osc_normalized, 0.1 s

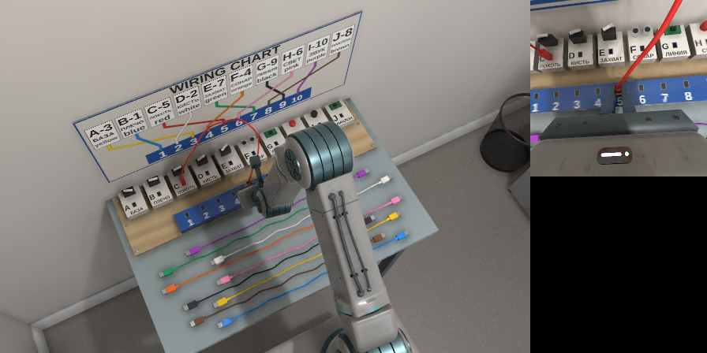R 585 3 65, 60 0 -80, 0 -100 0, 11. Base. Camera 41 237 1358, 39 -20 -90, -44 -90 1

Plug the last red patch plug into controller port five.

[-0.001, 0.000, -0.025, 0.000, 0.000, 0.000, 1.00, 0.000, 0.000, 0.000]
